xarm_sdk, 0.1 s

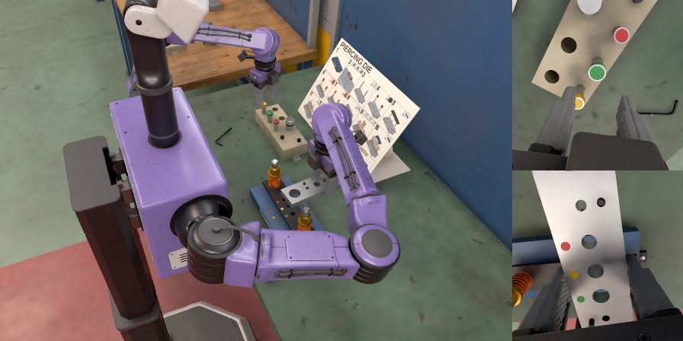R 427 -25 184, -1 0 -100, 11 -99 0, 56. L 452 425 135, 0 -3 -100, -92 -39 1, 44. Base. Camera -37 -735 1077, 26 65 -71, 93 -37 -1
right.set_servo_cartesian([426.5, -25.4, 184.3, 180.0, 0.5, 6.6])
right.set_gripper_position(506)
left.set_servo_cartesian([452.4, 424.7, 134.7, 179.6, -1.5, -67.0])
left.set_gripper_position(399)
base.move(0.0, 0.0, 0.0)

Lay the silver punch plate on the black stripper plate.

right.set_servo_cartesian([409.1, -15.0, 190.2, 179.7, 0.1, 27.1])
right.set_gripper_position(414)
left.set_servo_cartesian([460.2, 457.0, 129.5, 180.0, 0.1, -58.9])
base.move(-0.1, 0.0, 0.0)
